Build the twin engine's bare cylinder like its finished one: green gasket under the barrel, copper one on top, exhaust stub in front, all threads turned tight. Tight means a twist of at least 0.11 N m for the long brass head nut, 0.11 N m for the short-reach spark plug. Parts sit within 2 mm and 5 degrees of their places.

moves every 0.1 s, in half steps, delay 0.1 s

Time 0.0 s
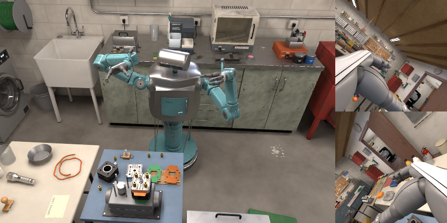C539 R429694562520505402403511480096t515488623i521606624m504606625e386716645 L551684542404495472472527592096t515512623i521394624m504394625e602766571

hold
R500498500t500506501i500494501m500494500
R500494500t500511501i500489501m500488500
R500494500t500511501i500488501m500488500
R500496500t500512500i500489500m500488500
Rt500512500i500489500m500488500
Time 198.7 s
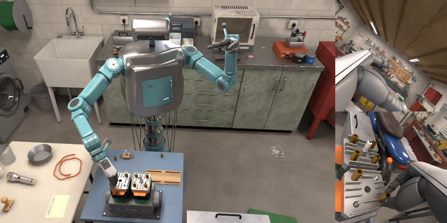C539 R433764437500600500566500425002t514535625i517558625m507545569e383715517 L554623502420495440441527577096t515512623i521394624m504394625e584704565

Rt503499500i498502500
Rt502497499i499505500
Rt501497499i500505500
R500502500t496498500i504503500
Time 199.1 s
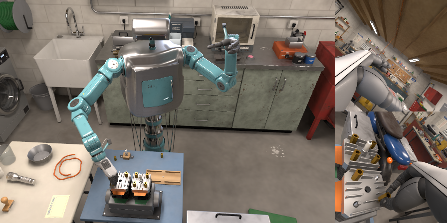C539 R433764437500600500566500425007t517532625i515562625m507545569e383715517 L554623502420495440441527577096t515512623i521394624m504394625e584704565

Rt491501500i509499500
Rt489504500i511496500
Rt492506500i508494500
Rt498507500i502493499
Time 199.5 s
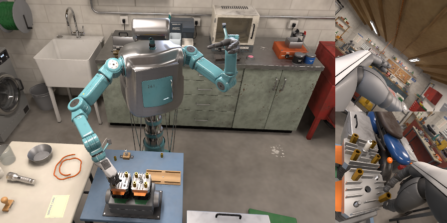C539 R433764437500600500566500425003t505534625i527560626m507545569e383715517 L554623502420495440441527577096t515512623i521394624m504394625e584704565

Rt505510499i497490498
Rt509512498i495488497
Rt510507499i495492498
Ri496493497
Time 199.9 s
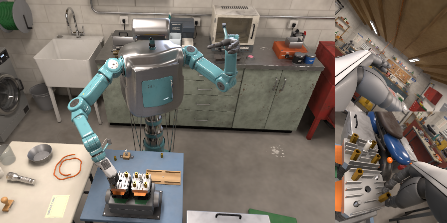C539 R433764437500600500566500425000t507539625i525555626m507545569e383715517 L554623502420495440441527577096t515512623i521394624m504394625e584704565

Rt510507498i496493496
Rt509509497
Rt509510496i496491496
Rt509511496
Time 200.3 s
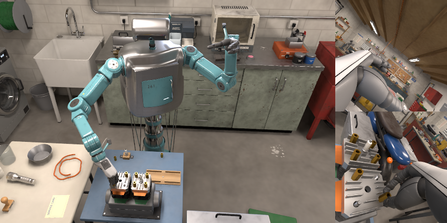C539 R433765437500600500566500425000t510536625i522557625m507545569e383715517 L554623502420495440441527577096t515512623i521394624m504394625e584704565

Rt509511496i496490496
Rt509512496
Rt508513496
Rt503501500i498501500
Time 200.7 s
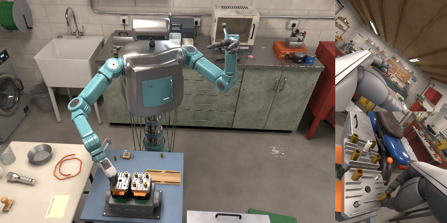C539 R433765437500600500566500425002t515535625i516558625m507545569e383715517 L554623502420495440441527577096t515512623i521394624m504394625e584704565

Rt502498500i499504500
Rt501496500i499505500
Rt498497500i502503500
Rt493500499i507501500
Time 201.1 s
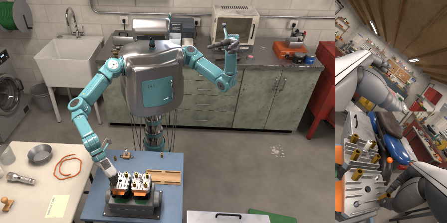C539 R433764437500600500566500425008t516531625i516563625m507545569e383715517 L554623502420495440441527577096t515512623i521394624m504394625e584704565

Rt489503500i511497500
Rt489506500i510495500
Rt495507500i505494500
Rt503509499i499491498
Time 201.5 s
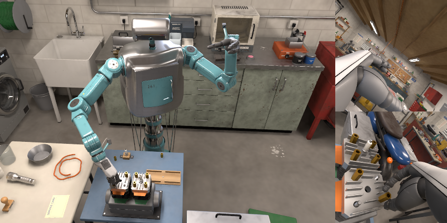C539 R433764437500600500566500425001t504536625i528559626m507545569e383715517 L554623502420495440441527577096t515512623i521394624m504394625e584704565

Rt509511498i495489497
Rt509511498i494489497
Rt510506499i496493498
Rt510507498i496493497
